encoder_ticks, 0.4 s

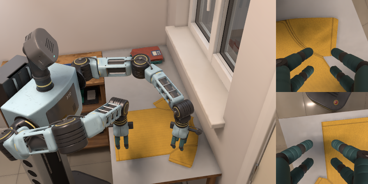R joints 119 2 -112 104 -65 65 156, 342 62 139, 0 0 -100, -42 91 0, 30, tips 19 -23 132, 19 24 131, -19 24 131, -19 -24 131. L joints 93 29 -102 69 -84 81 -53, 576 177 99, -1 0 -100, -3 -100 0, 29, tips 19 23 131, 19 -23 131, -19 -23 131, -19 23 131. Torso joints 649. Base. Camera 739 -652 1119, -30 70 -65, 93 37 -3
3399,2068,769,3233,1307,2783,3825,30,19,-23,132,19,24,131,-19,24,131,-19,-24,131,3107,2377,887,2831,1098,2973,1449,29,19,23,131,19,-23,131,-19,-23,131,-19,23,131,649,0,0,2048

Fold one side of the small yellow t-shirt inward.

3349,2016,717,3239,1246,2714,3850,30,19,-23,132,19,24,132,-19,24,132,-19,-24,132,3065,2313,882,2738,1087,2940,1423,29,19,22,130,19,-23,131,-19,-23,131,-19,23,131,649,0,0,2048
